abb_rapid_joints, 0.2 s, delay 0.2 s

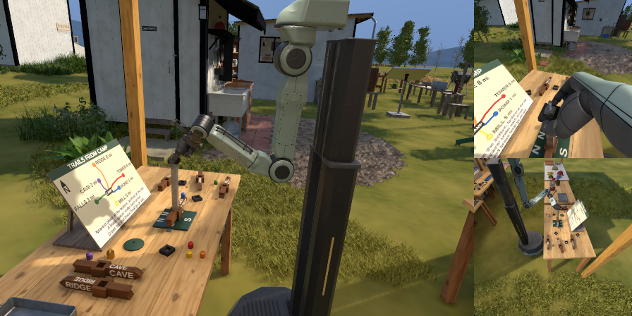R joints -1 -5 129 -42 -95 97, 512 -140 305, 55 -9 -83, -16 -99 0, 25, tips 21 24 149, 20 84 150, 8 53 80, -13 50 71. Torso joints 760. Base. Camera 326 1083 740, -6 -94 -33, -100 5 5
MoveAbsJ [-0.8,-4.7,128.7,-42.2,-95.2,96.6], vmax, fine, tool0;
g_MoveTo 24.9;
Set_thumb [20.6,24.5,148.6];
Set_index [19.7,83.6,150.0];
Set_middle [8.2,53.3,80.3];
Set_ring [-13.4,50.3,71.3];
Set_torso [759.9];
Set_base [0.0,0.0,0.0];

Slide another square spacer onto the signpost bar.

MoveAbsJ [-0.8,-8.9,118.5,-42.3,-84.5,106.2], vmax, fine, tool0;
g_MoveTo 9.7;
Set_thumb [20.9,29.5,147.8];
Set_index [19.8,78.5,149.0];
Set_middle [8.2,53.4,80.5];
Set_ring [-13.3,50.3,71.4];
